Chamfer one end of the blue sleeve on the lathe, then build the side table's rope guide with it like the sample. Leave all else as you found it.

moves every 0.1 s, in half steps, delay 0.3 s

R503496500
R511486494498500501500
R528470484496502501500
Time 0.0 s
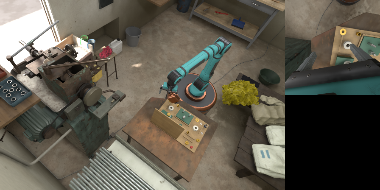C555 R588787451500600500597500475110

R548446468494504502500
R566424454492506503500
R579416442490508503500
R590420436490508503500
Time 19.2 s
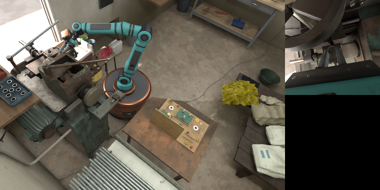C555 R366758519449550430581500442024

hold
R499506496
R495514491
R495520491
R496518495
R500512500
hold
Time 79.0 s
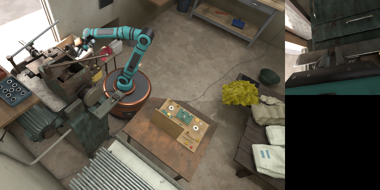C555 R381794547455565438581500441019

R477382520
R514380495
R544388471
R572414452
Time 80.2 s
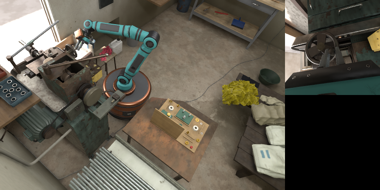C555 R390771541454564438581501441019

R426576557
R405534570
R402490573
R414448566
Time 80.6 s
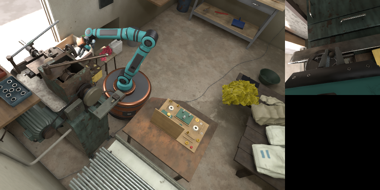C555 R388791543455564438581500442019

R432414553
R463390531
R493376508
R528382484
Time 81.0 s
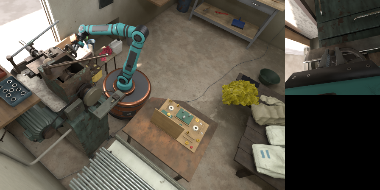C555 R371789554456565438581500441019

R558396463
R580432446
R591464438
R569488455
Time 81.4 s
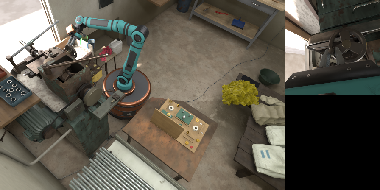C555 R370769555455565438581500441019

R537498476
hold
hold
hold
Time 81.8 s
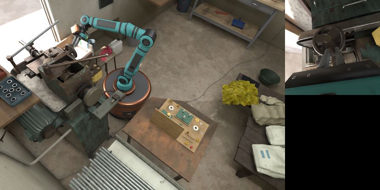C555 R383763546454565439581501441019

R529526482
R553556464
R556594462
R536614478
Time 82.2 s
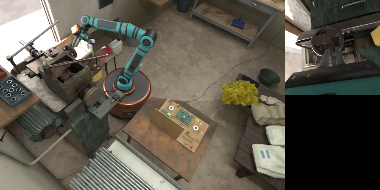C555 R383763546455565438581500441019

R502622503
R471616525
R440592546
R418560563
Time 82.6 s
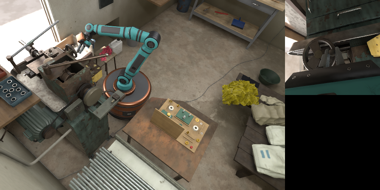C555 R391779540454564438581501441019

R405516570
R408474571
R422432560
R446404544
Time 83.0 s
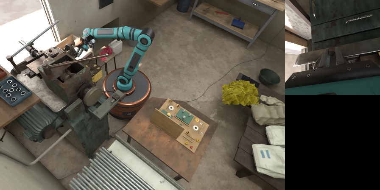C555 R381794547455564438581500441019

R476384521
R506376498
R540388474
R569408455
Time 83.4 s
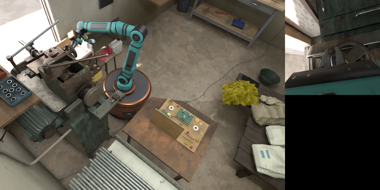C555 R368780557456565438581500441019

R589450439
R599490431
R594538435
R578572447
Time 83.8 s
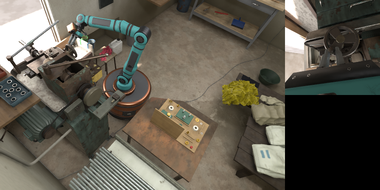C555 R375764552455565439581501441019

R552602465
R523620487
R487620513
R456610534
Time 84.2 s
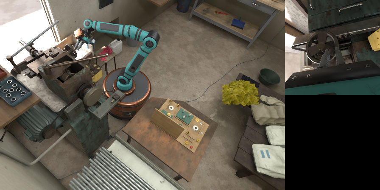C555 R391773541454564438581501441019

R429580555
R407542569
R404494572
R413452567
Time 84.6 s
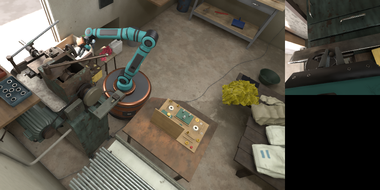C555 R388791542455564438581500442019

R433416551
R457392536
R490378510
R521380489
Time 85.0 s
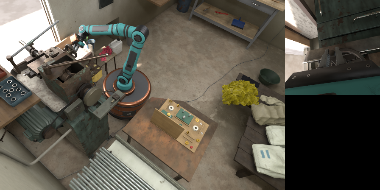C555 R372790554456565438581500441019

R554398466
R578424447
R595468437
R599512431
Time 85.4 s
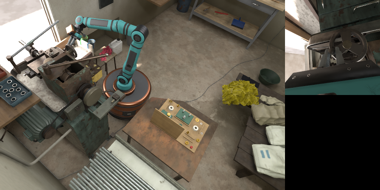C555 R370770556455565438581500441019

R588554440
R567590453
R537612476
R506622498
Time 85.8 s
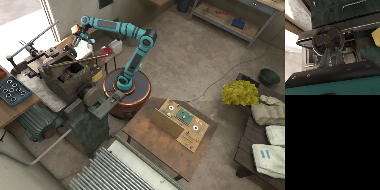C555 R387766543454564439581501441019

R471616525
R443598544
R433562551
R438526548
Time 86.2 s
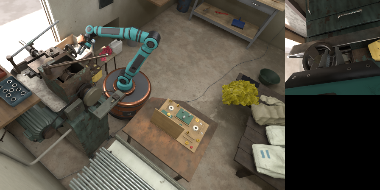C555 R390786541455564438581500442019

R463504531
hold
hold
hold
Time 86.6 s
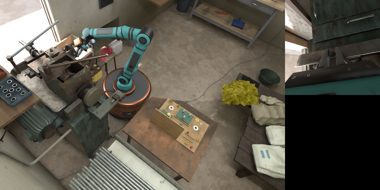C555 R381794547455564438581500441019

R501498504500500500515
hold
hold
R501498502
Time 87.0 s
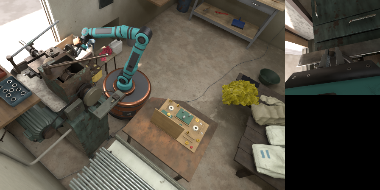C555 R380794548455565438581500441019

R502496503
R512480516
R522460529
R529426541502498499500
